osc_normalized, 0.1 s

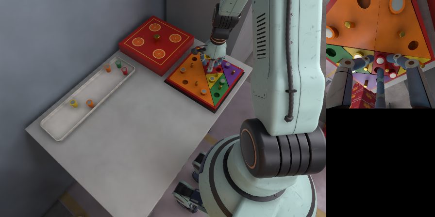R 277 -348 836, 1 0 -100, 40 -91 0, 35, tips 0 -26 146, 22 12 146, -22 12 146. Base. Camera 84 231 1514, 30 -37 -88, -79 -61 -1

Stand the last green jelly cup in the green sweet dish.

[0.075, 0.050, 0.079, 0.000, 0.000, 0.000, 0.50, 0.000, 0.000, 0.000, -0.006, 0.002, -0.005, 0.007, -0.004, -0.002, 0.000, 0.000, 0.000]
